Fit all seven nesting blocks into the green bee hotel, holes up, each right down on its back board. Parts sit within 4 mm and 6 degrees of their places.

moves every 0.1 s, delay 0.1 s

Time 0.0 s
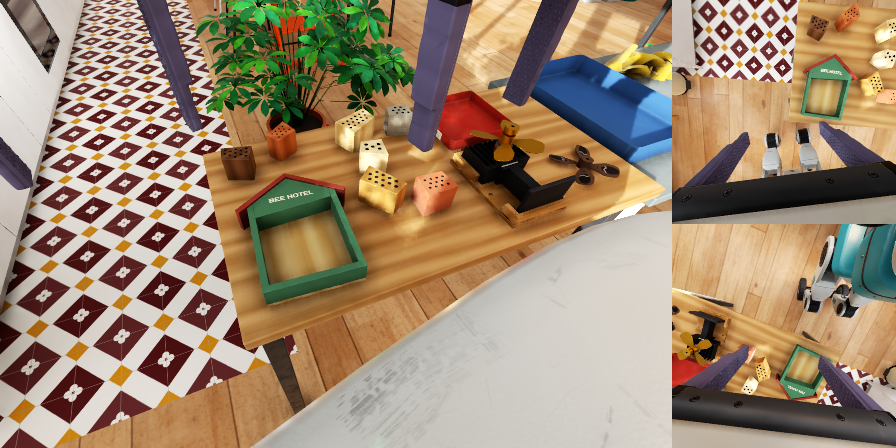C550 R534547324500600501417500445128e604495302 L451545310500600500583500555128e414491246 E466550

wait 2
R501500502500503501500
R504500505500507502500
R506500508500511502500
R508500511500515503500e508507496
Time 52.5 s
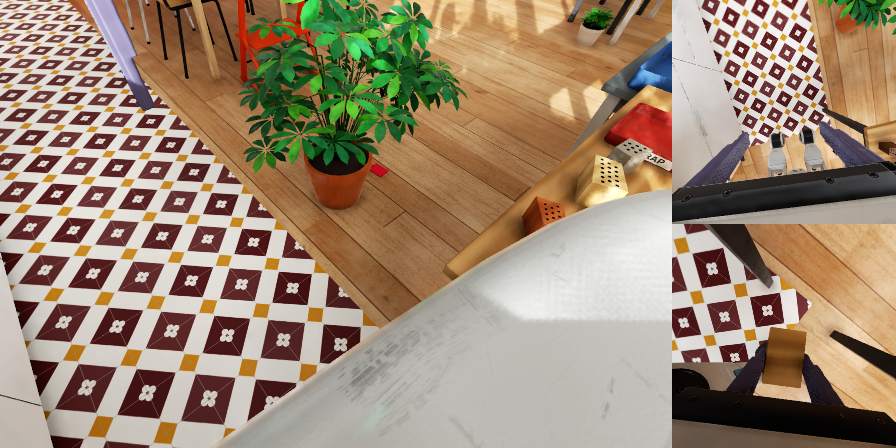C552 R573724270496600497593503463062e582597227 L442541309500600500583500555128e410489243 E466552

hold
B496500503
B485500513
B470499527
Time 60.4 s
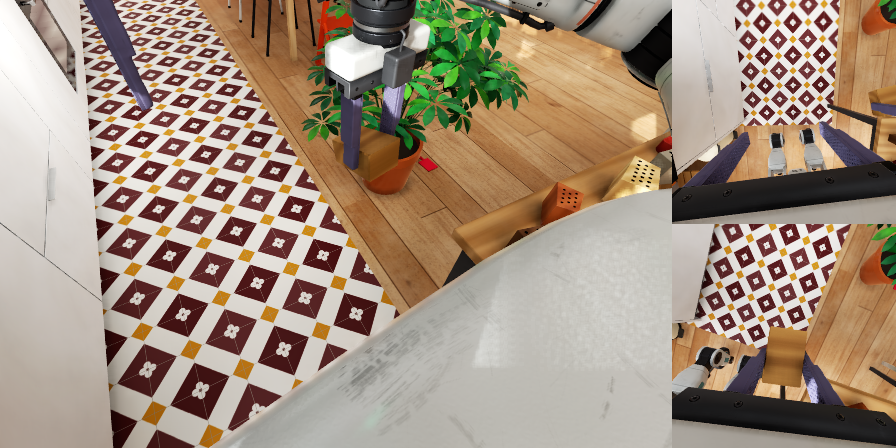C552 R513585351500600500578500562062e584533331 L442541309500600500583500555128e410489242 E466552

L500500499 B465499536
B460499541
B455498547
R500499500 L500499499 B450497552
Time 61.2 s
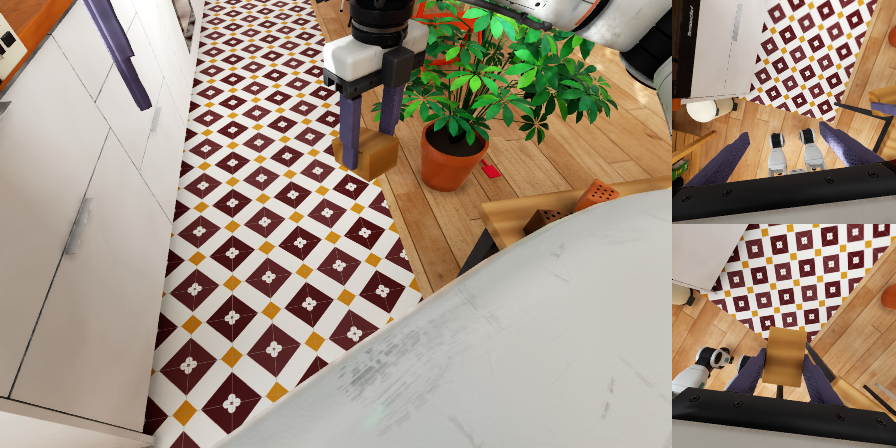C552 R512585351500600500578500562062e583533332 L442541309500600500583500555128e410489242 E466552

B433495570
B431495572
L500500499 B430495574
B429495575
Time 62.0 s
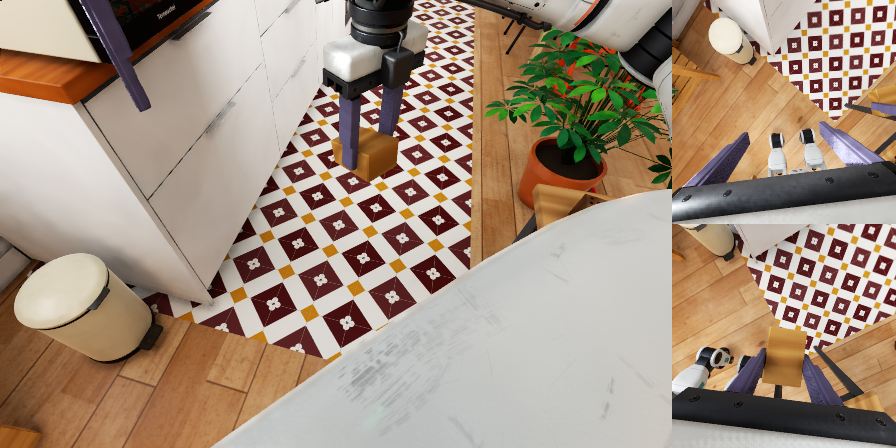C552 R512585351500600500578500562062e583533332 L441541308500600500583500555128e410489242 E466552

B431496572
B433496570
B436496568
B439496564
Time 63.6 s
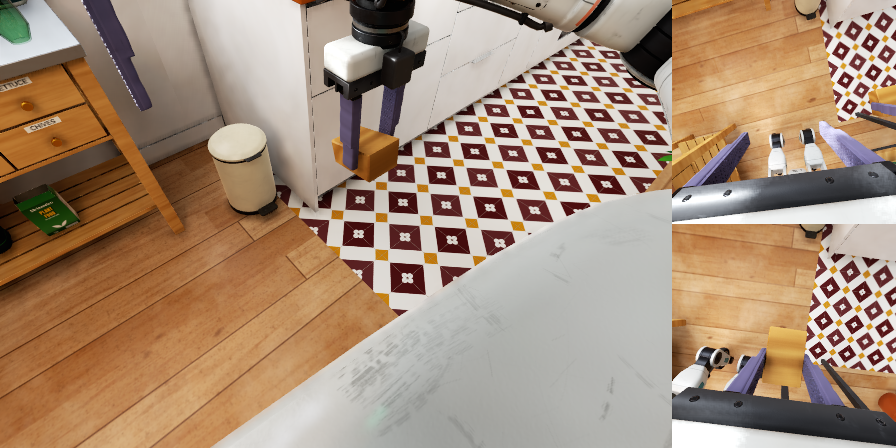C552 R512584351500600500578500562062e584533332 L442541309500600500583500555128e410489243 E466552

B501500490
B500500482
B500500473
R501499500 L502500500 B500500464
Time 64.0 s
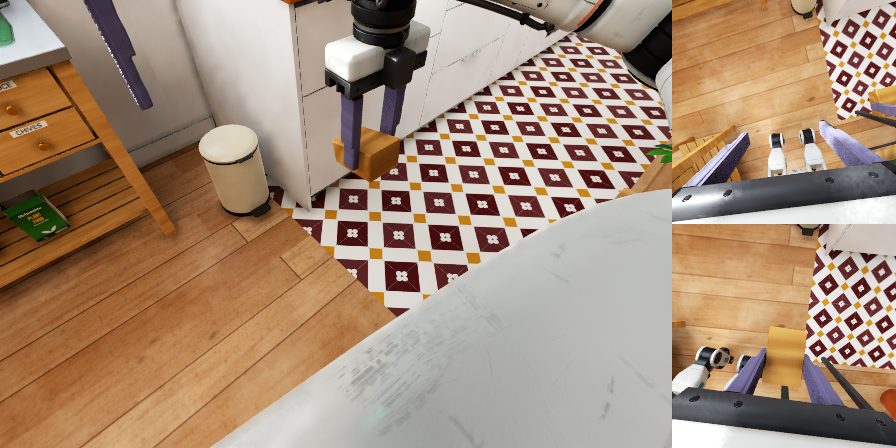C552 R513585351500600500578500562062e584533332 L442541309500600500583500555128e410489243 E466552

B500500456
B499500449
R501499500 B499500442
B500500436
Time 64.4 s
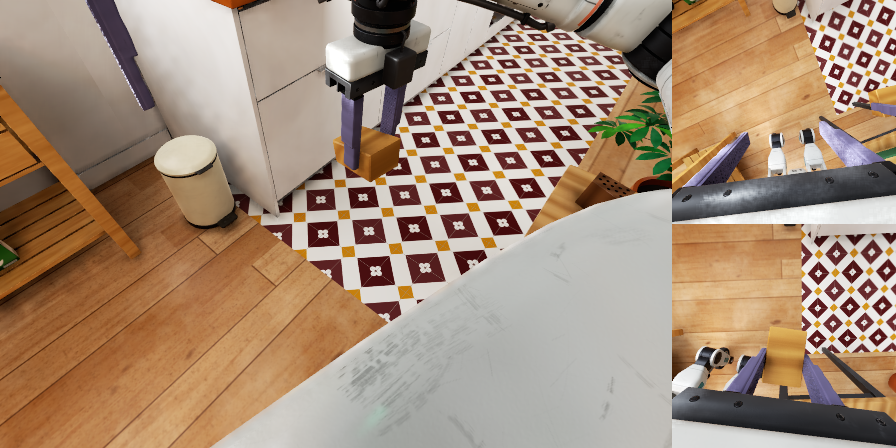C552 R513585352500600500578500562062e584533332 L442541309500600500583500555128e410489243 E466552

B500500431
L500500501 B500500427
R501499499 B500500424
B500500421
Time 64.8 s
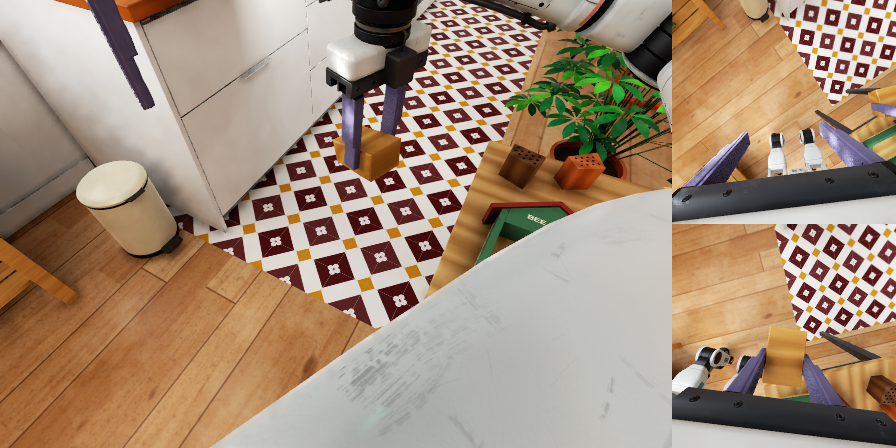C552 R513584351500600500578500562062e584533331 L442541309500600500583500555128e411489243 E466552

B500500420
R500500500500501499500 B500500419
B500500420
R500499500500500500500 B500500422
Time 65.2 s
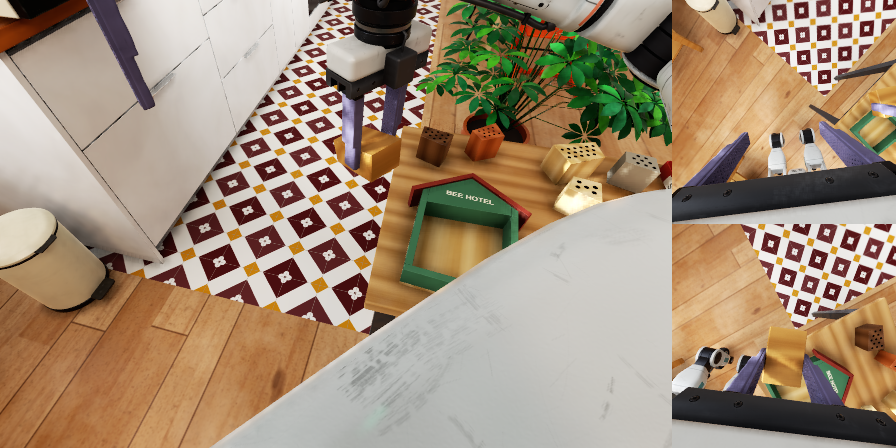C552 R513585351500600500579500562062e584533332 L442541309500600500583500555128e411489243 E466552

B500500424
B500500427
B500500432
B500500438
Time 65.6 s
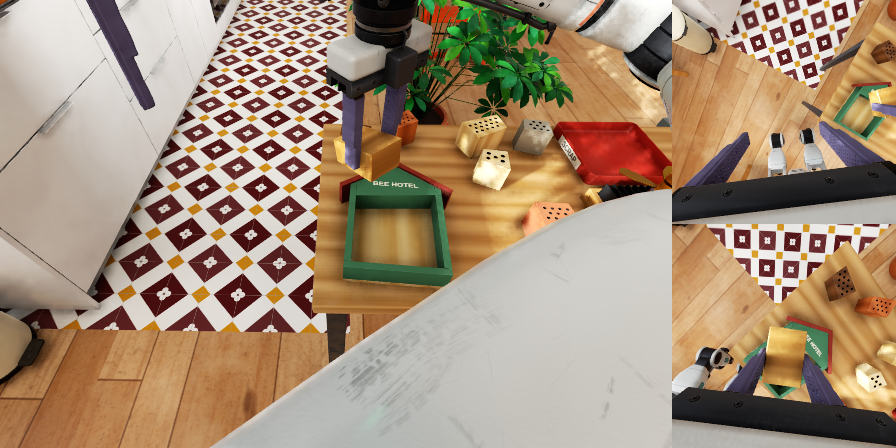C552 R513584351500600500579500562062e584533331 L442541309500600500583500555128e410489243 E466552

B500500443
R499500500 B500500450
B500500457
L499500499 B500500465
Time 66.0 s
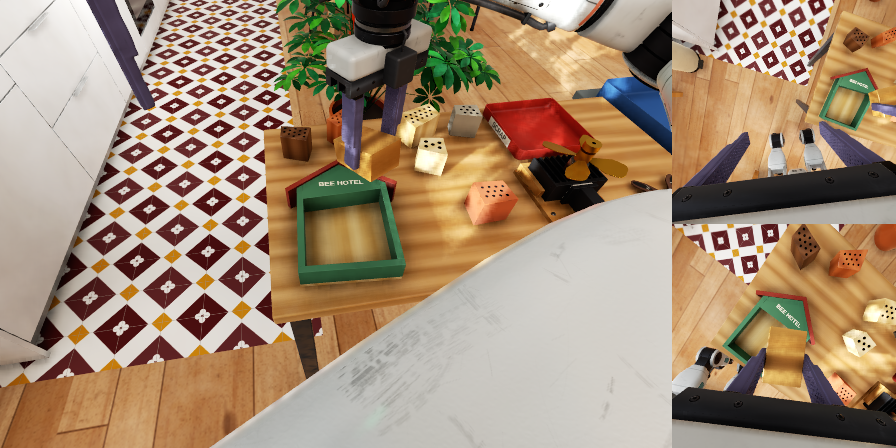C552 R513585351500600500579500562062e584533332 L442541309500600500583500555128e410489243 E466552

B500500474
B500500483
R498499500 B500500491
hold
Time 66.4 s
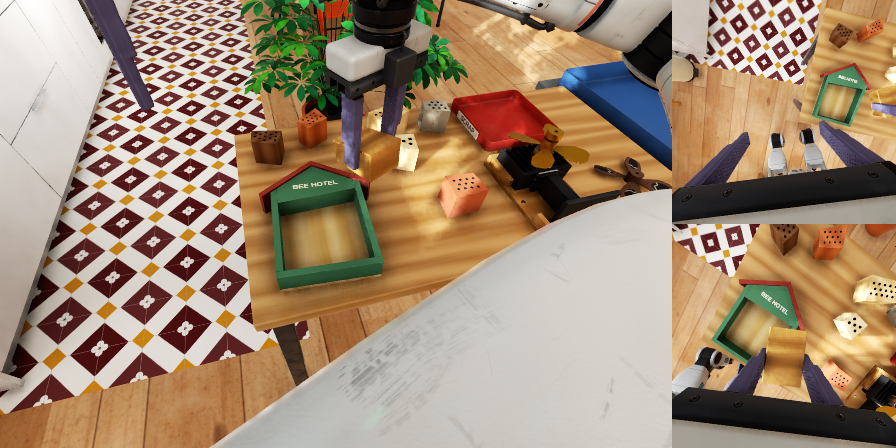C552 R513585352500600500579500562062e583533332 L442541309500600500583500555128e410489243 E466552

L499500499
hold
hold
R501500500
R505503498501503500500
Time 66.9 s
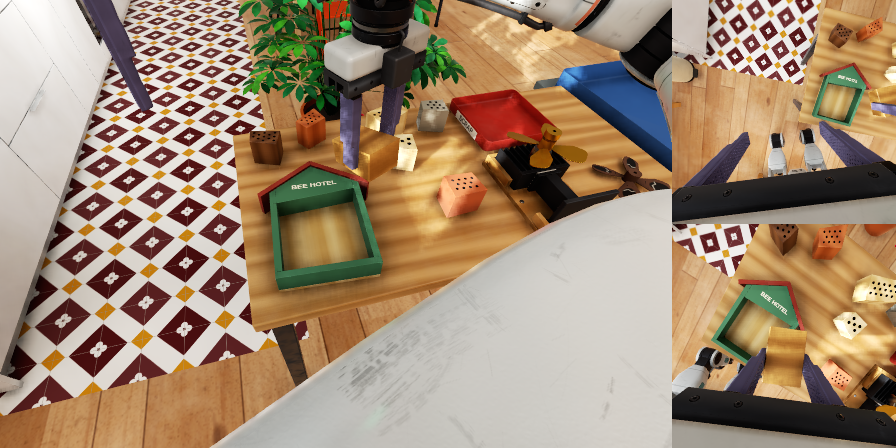C552 R512584352500600500579500562062e583533332 L442541309500600500583500555128e410489242 E466552

R513508496503508501500
R526516494507515502500
R537523491509521503500
R542526489509523504500
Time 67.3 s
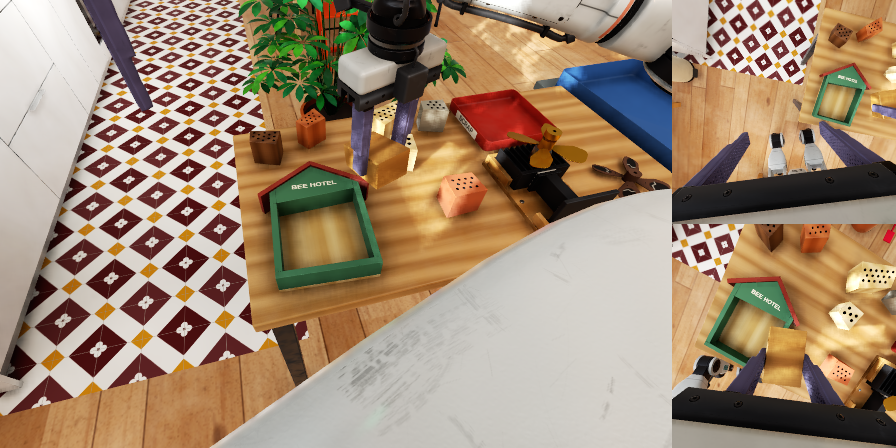C552 R521590349499600508588497548062e597535324 L442541309500600500583500555128e410489242 E466552

R541525490509523504500
R531518492507517502500
R518511495504510501500
R508509498502505500500
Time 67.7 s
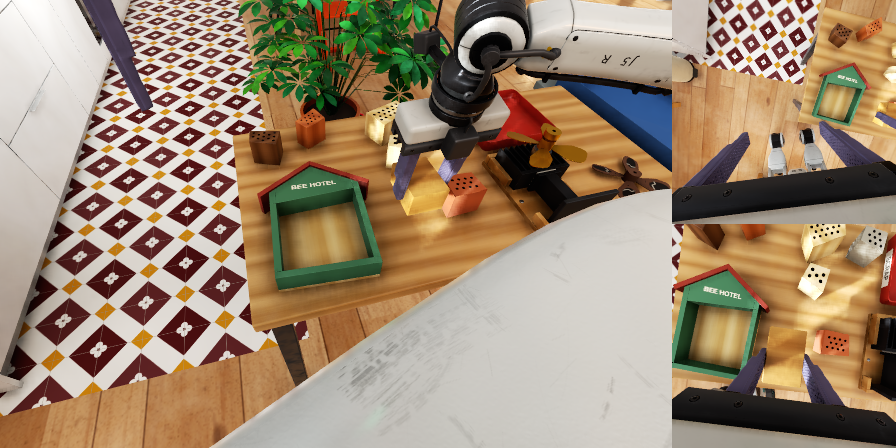C552 R536599346498598521598498520062e611535312 L442541309500600500583500555128e410489242 E466552

R502512500
R500521500
R500531500
R500536500
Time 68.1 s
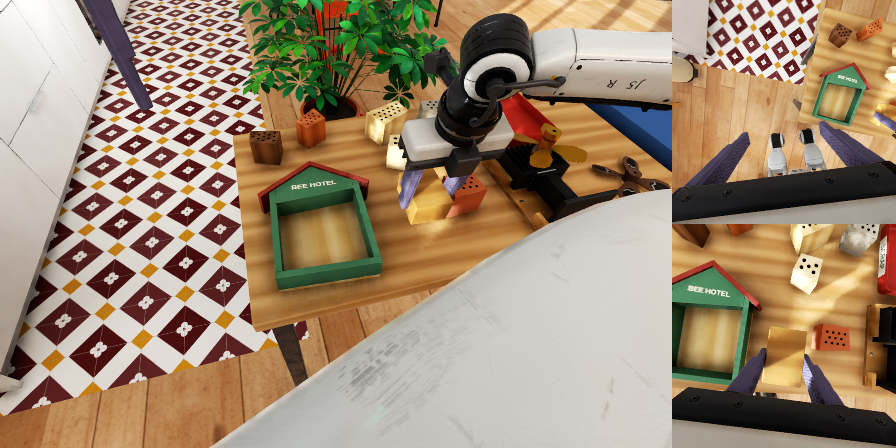C552 R537607345498598522598498517062e611536312 L442541309500600500583500555128e410489242 E466552

R500534500
R500525500
R500514500
R500506500
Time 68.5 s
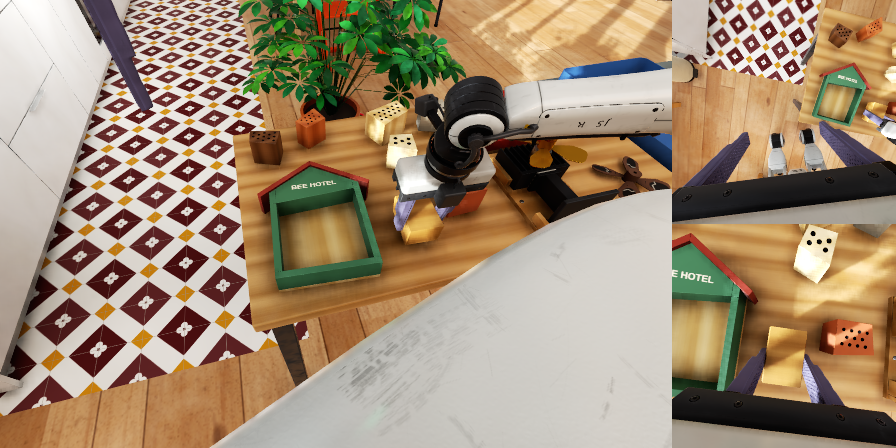C552 R537620345498598521598498518062e609538313 L442541309500600500583500555128e410489242 E466552

hold
hold
R500501500500500500540
R500501500500500500540
R500501499500500500540
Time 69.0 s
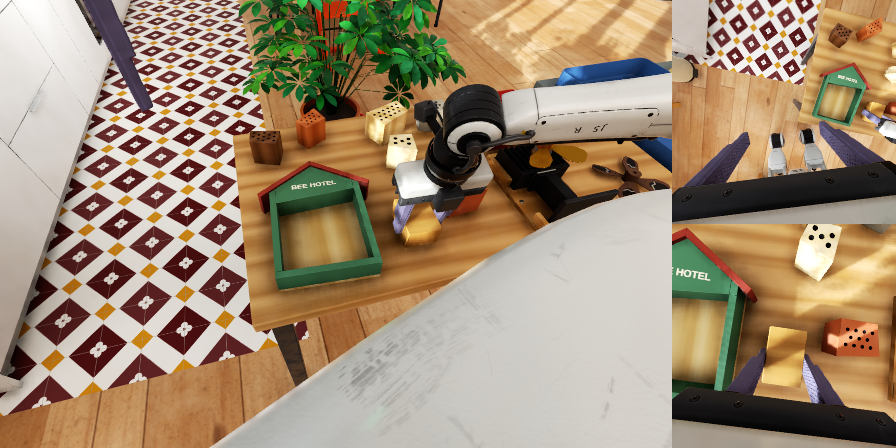C552 R537621345498598521598499518062e609538313 L442541309500600500583500555128e410489242 E466552

R500501499500500499540
R500500500501500499530
hold
R501498500500500500500
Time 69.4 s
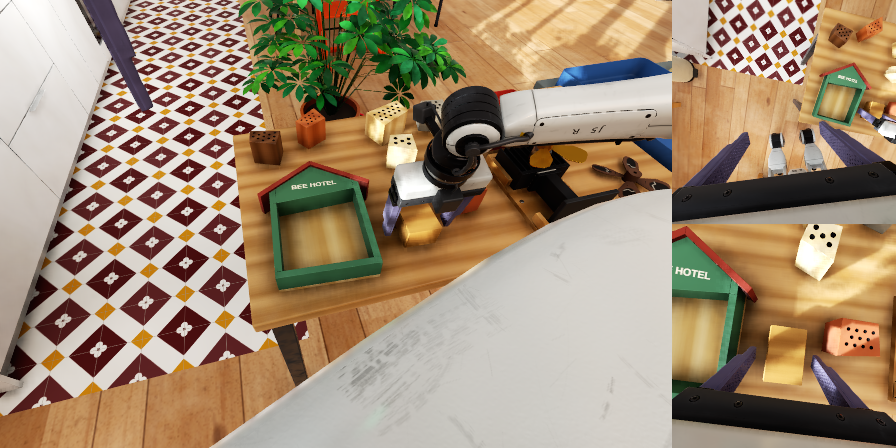C552 R537621345498598522598498518102e609538313 L442541309500600500583500555128e410489242 E466552

R501488498
R500478496
R500474494
R501474494500499500500
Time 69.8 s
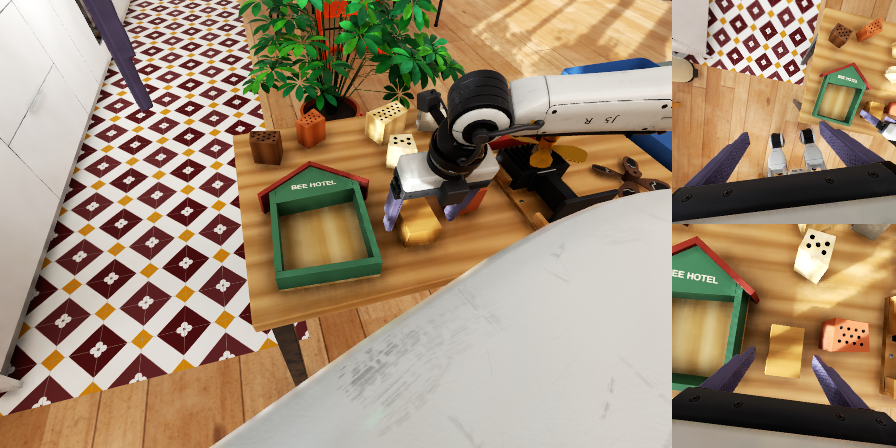C552 R537613344498598522598498518104e611536312 L442541309500600500583500555128e410489242 E466552

R501479497501496502500
R500484502502490504500
R501488505503479507500
R502491506505470511500
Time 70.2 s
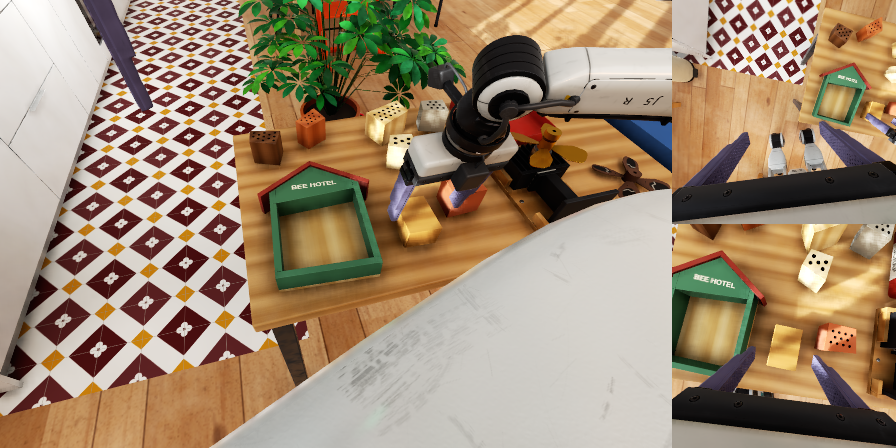C552 R538606344488596524594503535104e616533304 L442541309500600500583500555128e410489242 E466552

R502494506507467513500e526492456
R502496505507467513500
R502498505507468512500
R503501504507469511500
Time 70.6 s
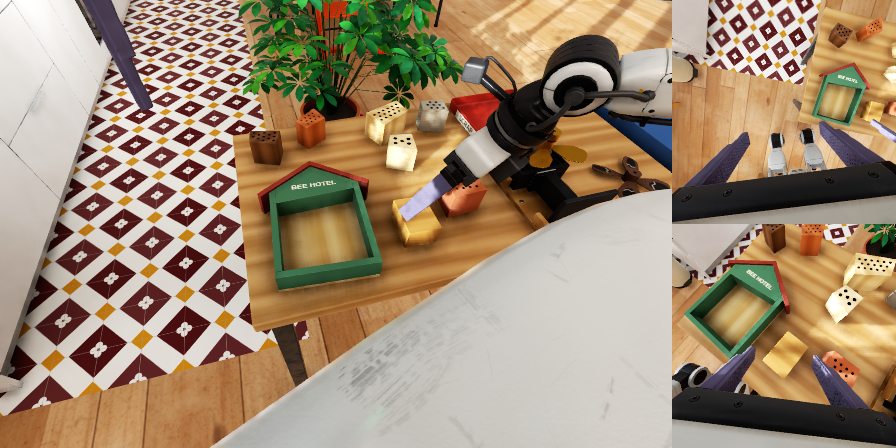C552 R539604346460589520565512575104e625530288 L442541309500600500583500555128e410489242 E466552

R503504504507469511500
R503506503507469511500e501509499
R503508502507469511500e499512506
R504511501507468512500e494510517
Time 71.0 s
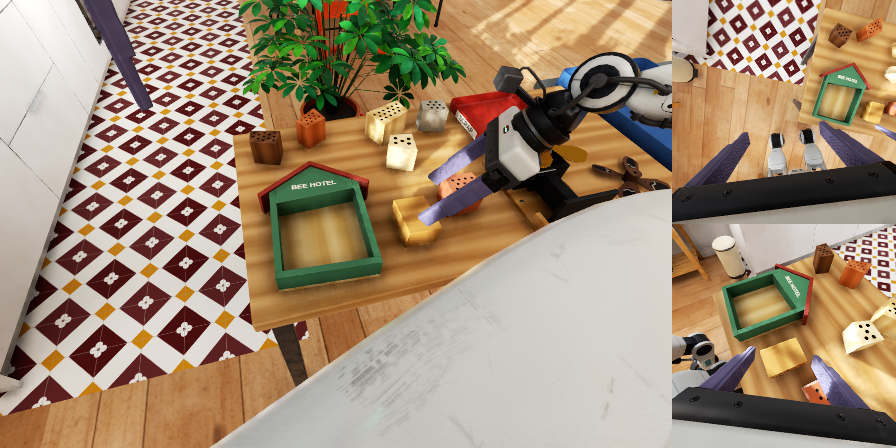C552 R540606348439579505522511597104e625533287 L442541309500600500583500555128e410489242 E466552

R504514501507468512500e489508524
R503513501506475509500
R502510500504485505500
R501505499502493502500
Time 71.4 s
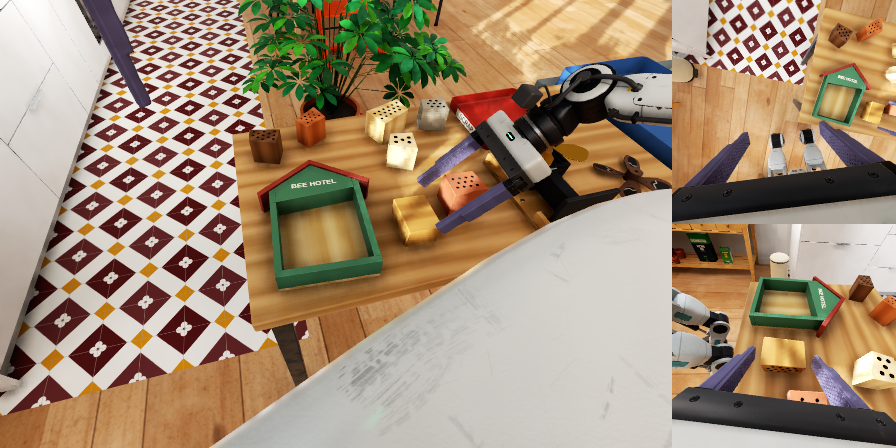C552 R542611348431571487485503599104e622534295 L442541309500600500583500555128e410489242 E466552

hold
hold
hold
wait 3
R498502500
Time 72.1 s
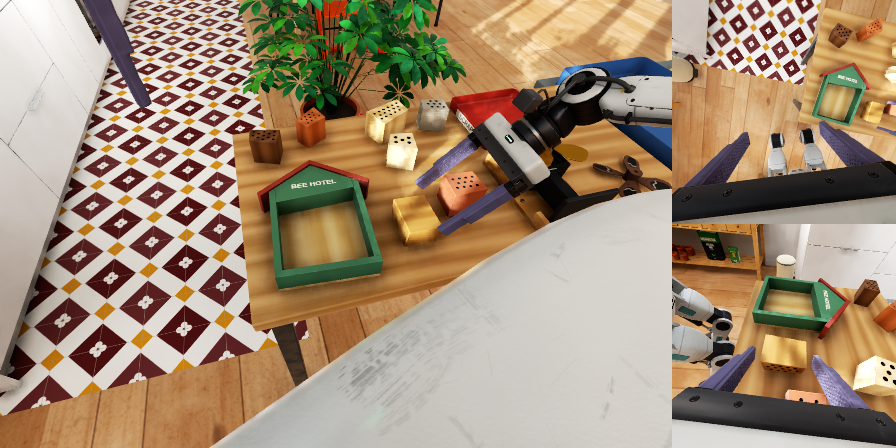C552 R542611348431571486483503598104e621535296 L442541309500600500583500555128e410489242 E466552

R496505500
R491511498
R487515497500499500500
R484517498
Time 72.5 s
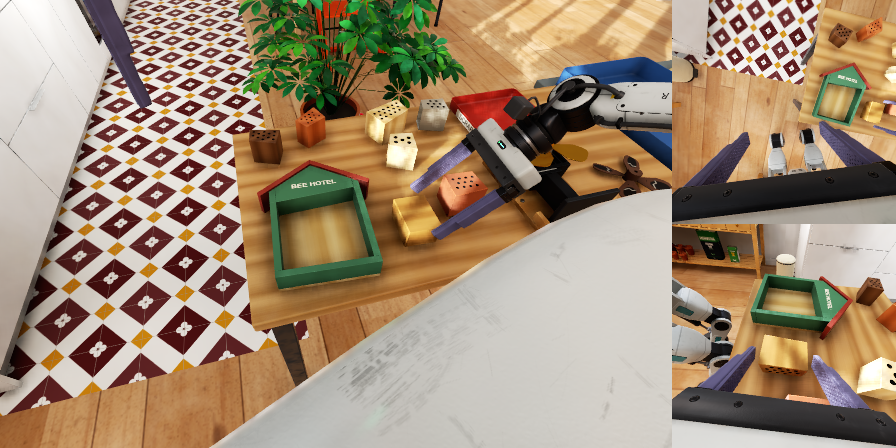C552 R538616347431571485482503598104e620535299 L442541309500600500583500555128e410489242 E466552

R485516498
R489512498
R494507499
hold
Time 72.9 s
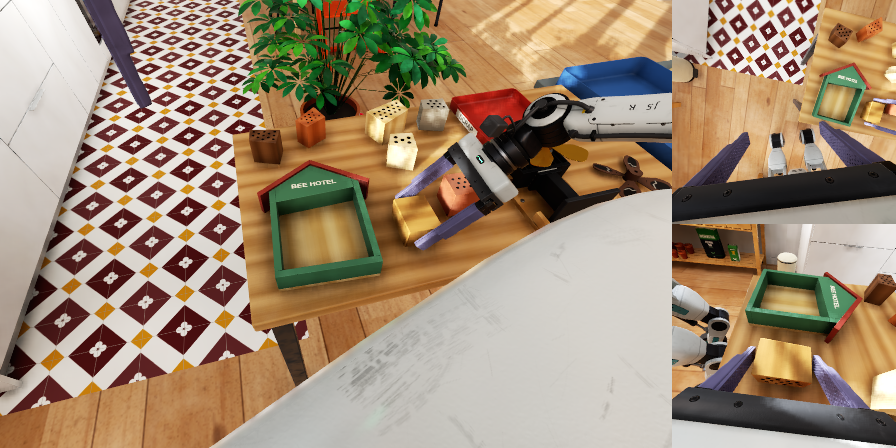C552 R533621346431571485482503598104e617536303 L442541309500600500583500555128e410489242 E466552

hold
hold
R500500500500500500494
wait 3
R499500500500500500494
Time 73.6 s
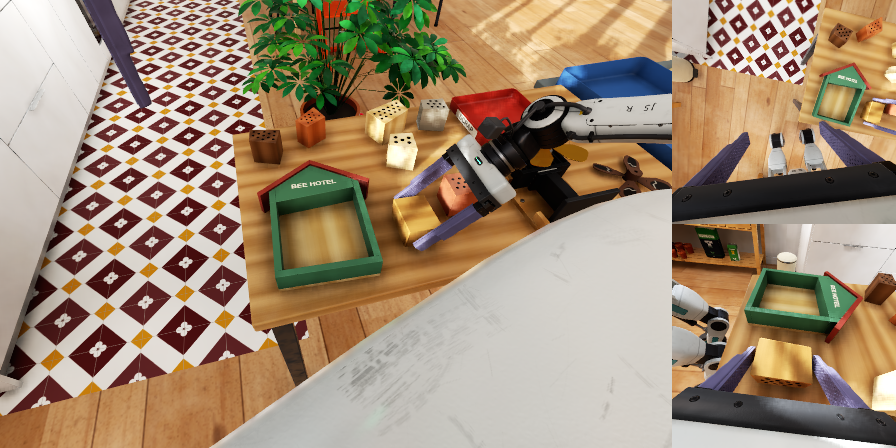C552 R533621346431571485482503598098e617536303 L442541309500600500583500555128e410489242 E466552

hold
R500500500500500500494
hold
R500500500500500500494
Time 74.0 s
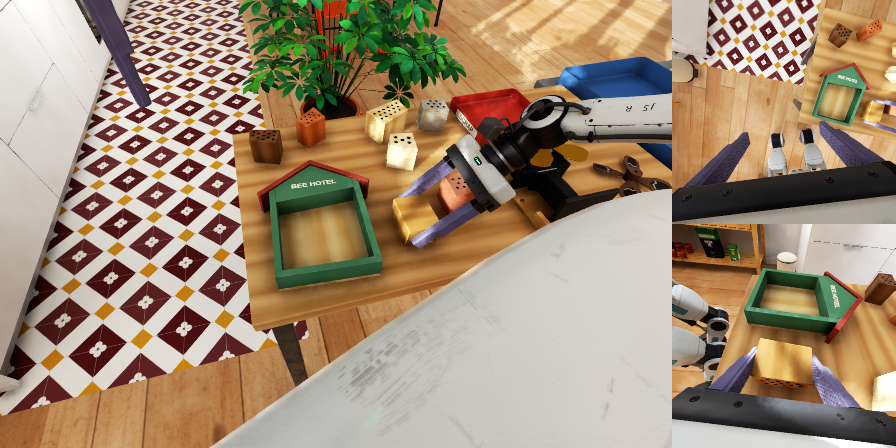C552 R533621346431571485482503598089e617536303 L442541309500600500583500555128e410489242 E466552

hold
R500498500
R500495500
R500489500
R500483500
R500482500
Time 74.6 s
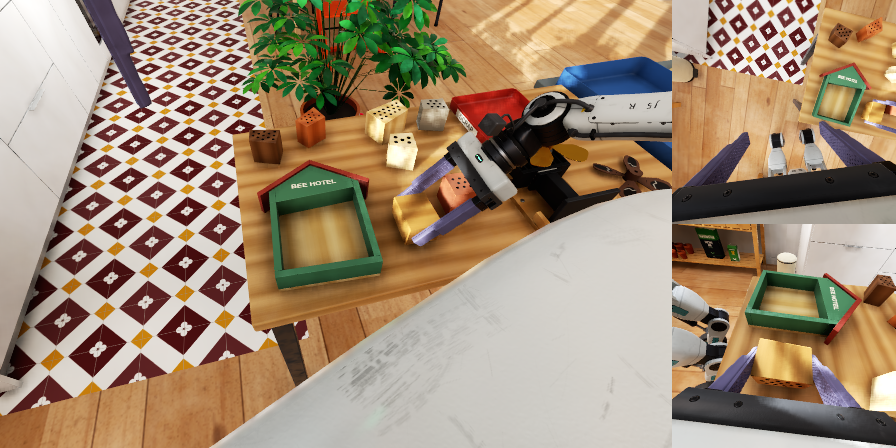C552 R533618346431571486482503598089e618535301 L442541309500600500583500555128e410489242 E466552

R500487500
R500493500500500497500
R501499499501500492500
R502503499503499482500
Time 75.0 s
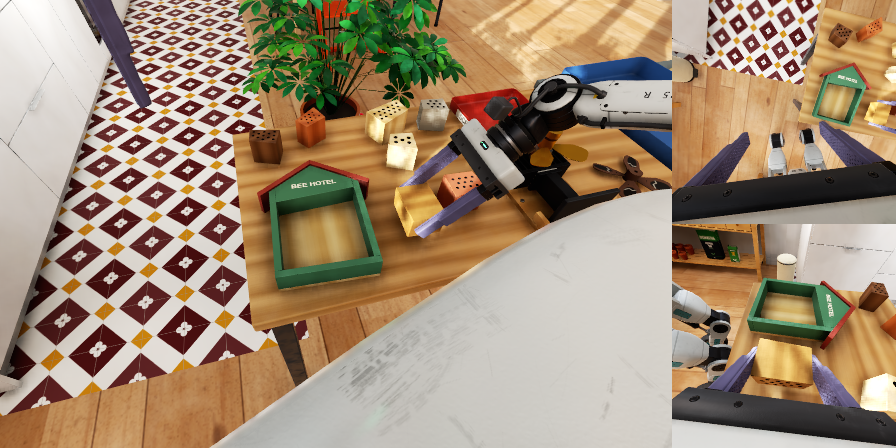C552 R533613346434573486482503598089e619535300 L442541309500600500583500555128e410489242 E466552

R503506499505499471500
R504506500506500462500
R506504502508501458500e465501544
R508502504509501455500e448500554
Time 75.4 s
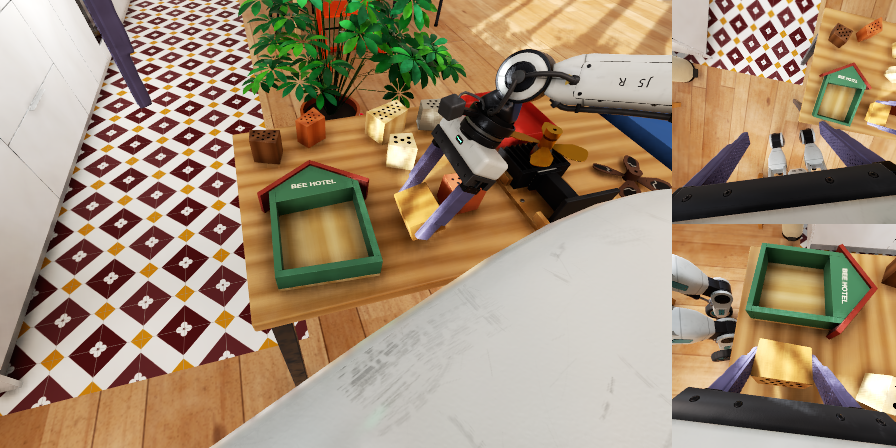C552 R535616346474596492483504598089e610535312 L442541309500600500583500555128e410489242 E466552

R508500503509500455500e433498556
R507497502509500455500e421498551
R507494502508500455500e410497542
R505493501507500460500e415494529
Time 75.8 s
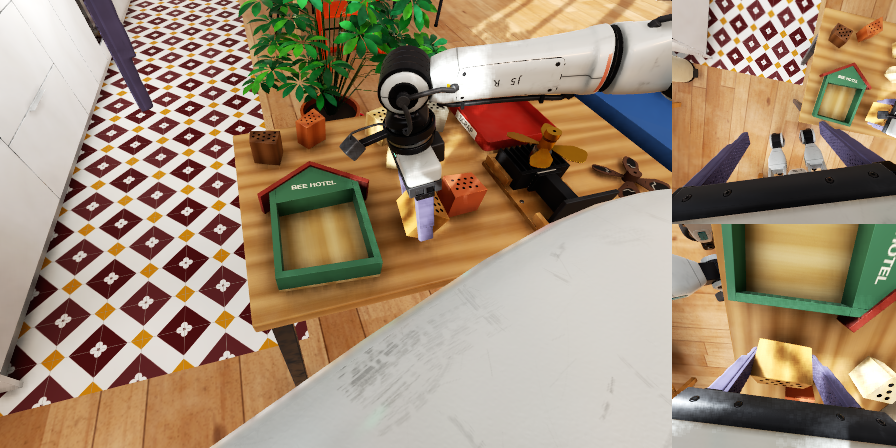C552 R538616347540592504486502599089e577535334 L442541309500600500583500555128e410489242 E466552

R503494501506500473500e437494515
R502497500503500485500e463494505 Le500499500
R501502500501500494500
R500508500e493500501
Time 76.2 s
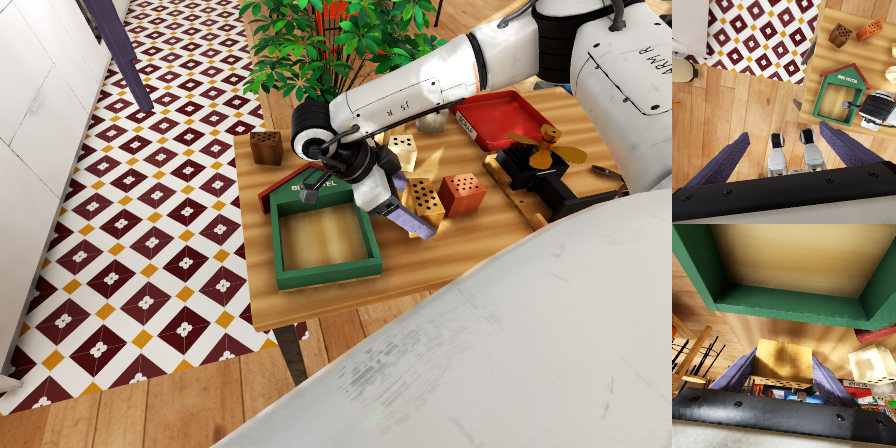C552 R539615348570571509487500599089e558533338 L442542309500600500583500555128e410489242 E466552

R500515499e494504501
R500518499e495508500
R501514500e498508500
R500507500e499503500
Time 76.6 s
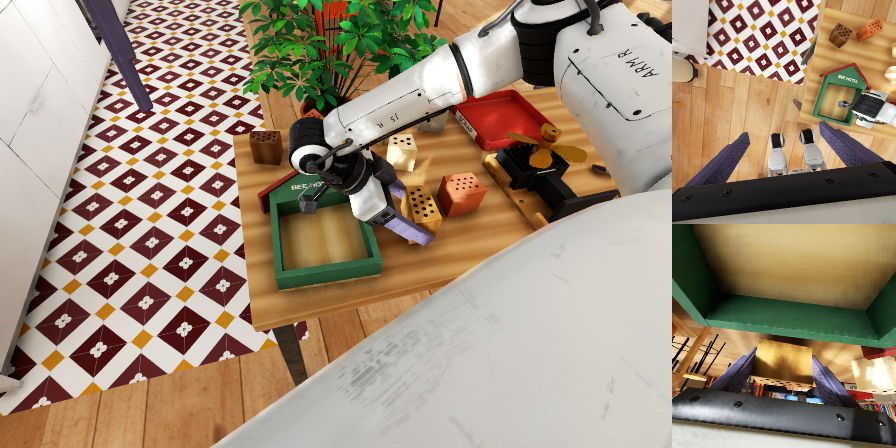C552 R539621347570570509487500599089e556535338 L442541309500600500583500555128e410489242 E466552

Re499501500
R499500500
hold
hold
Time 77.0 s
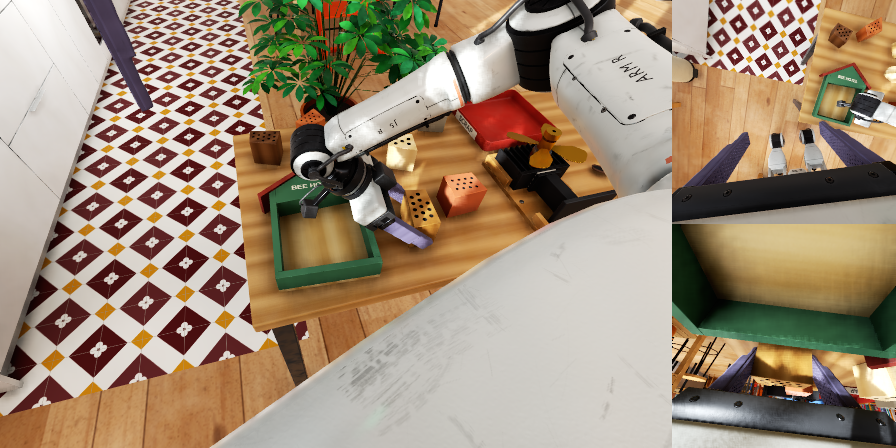C552 R539622348570571510487500599089e556536338 L442541309500600500583500555128e410489242 E466552

R500500500500500500516 L498500498
R499498500 L495500497
R491491498 L489500494
R483483497 L484500491
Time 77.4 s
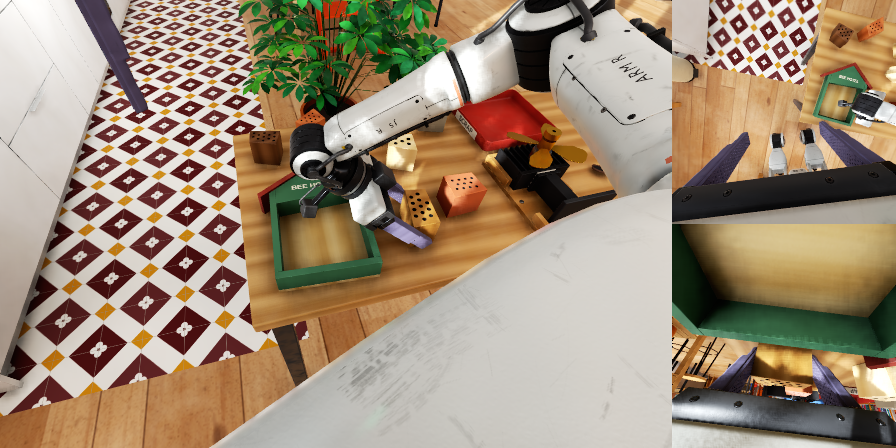C552 R537621347570571510487500599092e555535338 L439541307500600500583500555128e408489241 E466552

R479479497 L482500489
R481479498500501500500e484484499 L482500489
R490481498502506502500e493480499 L482500490e488502487
R499483499504513505500e510482499 L482499489
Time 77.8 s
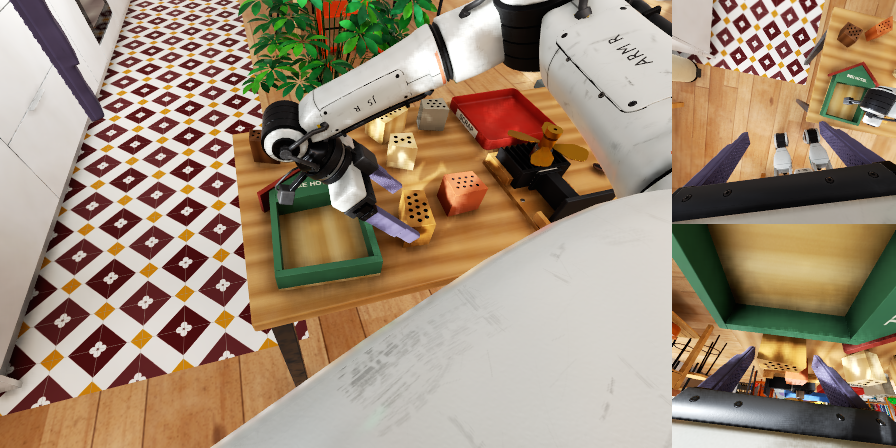C552 R530611346569571508490498600105e550528338 L431540303500600500583500555128e403490235 E466552

R505484499509525512500 L483499489
R507486499513536517500 L483501489
R507487500515542519500 L483500490
R507490500515544519500 L482500489
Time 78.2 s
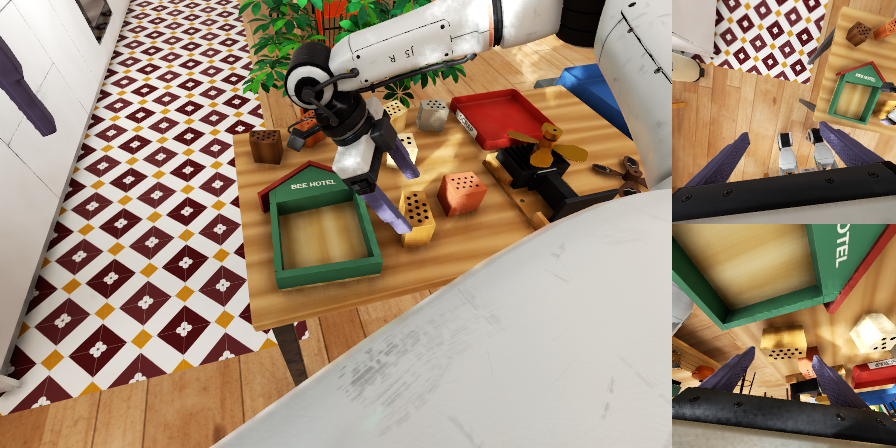C552 R533605346551586492541485590105e568523336 L424541298500600500583500555128e397491230 E466552

R506494502515544519500 L482500489
R506497503515544519500 L482500490
R506501505515543519500 L482500490e492500487
R506503506514540518500 L484500490
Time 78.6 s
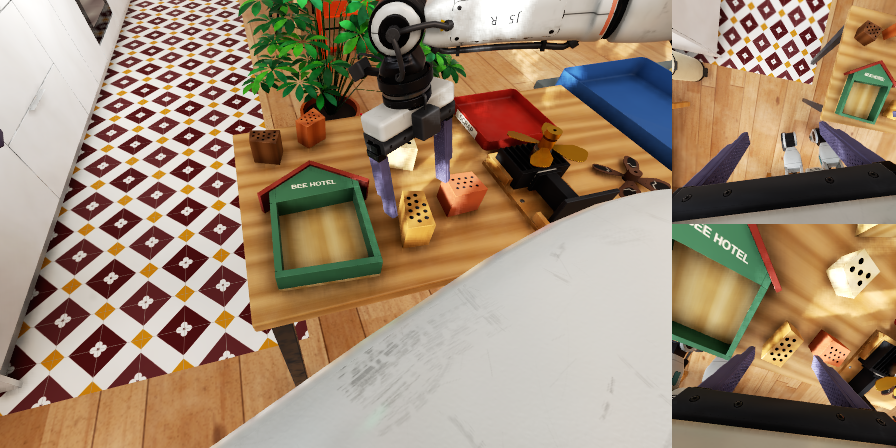C552 R535604347516598491591489541105e594526326 L416541293500600500583500555128e393492224 E466552

R504505504511529513500 L488500493
R502506503506518508500 L493500496
R501504502503508503500 L496500498
hold
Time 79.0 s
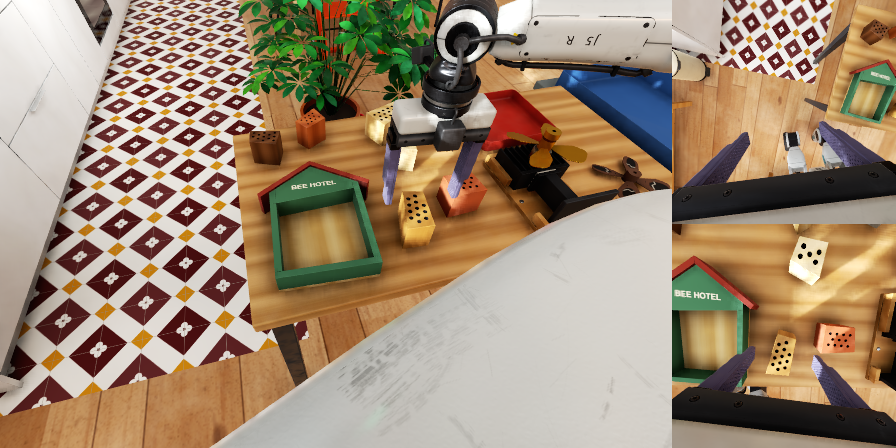C552 R537606349500600500600500510105e605530318 L412541291500600500583500555128e391493222 E466552

R500500500500500500500
hold
hold
hold
hold
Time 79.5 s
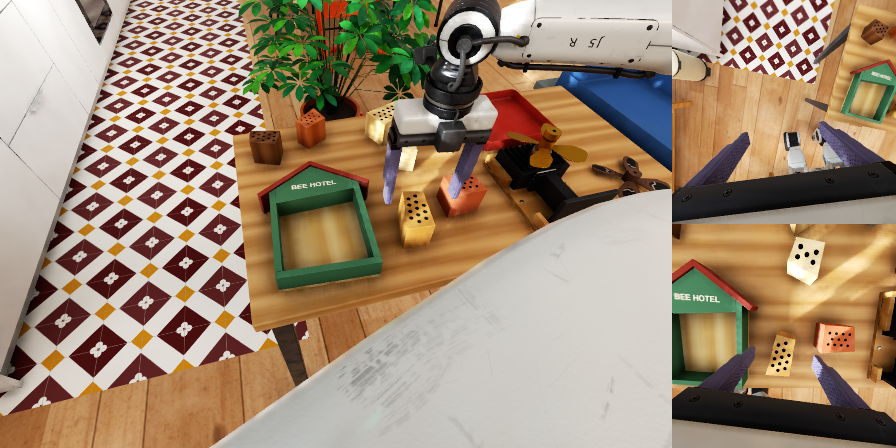C552 R537606349500600500600500510105e605530318 L412541291500600500583500555128e391493222 E466552

R500504499500502500460
R499508497500505500460
R499515497500505499460
R499520499
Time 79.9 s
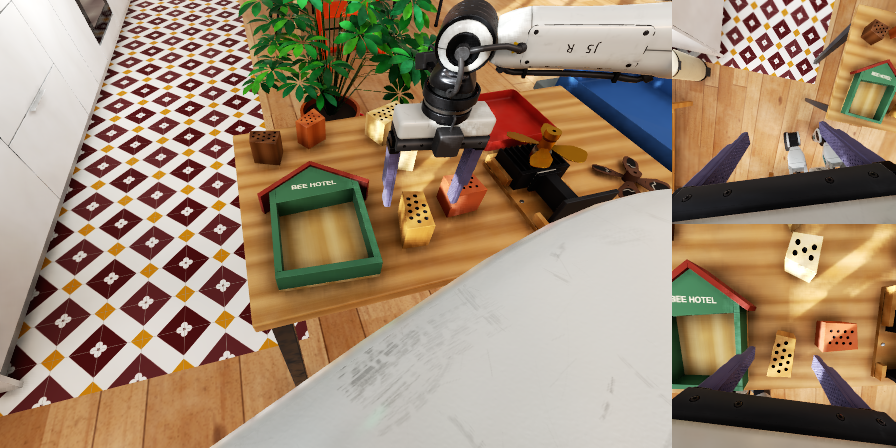C552 R536609348500600500600500504102e604531318 L412541291500600500583500555128e391493222 E466552

R499517500500501500461
R500510500
R500504500
hold
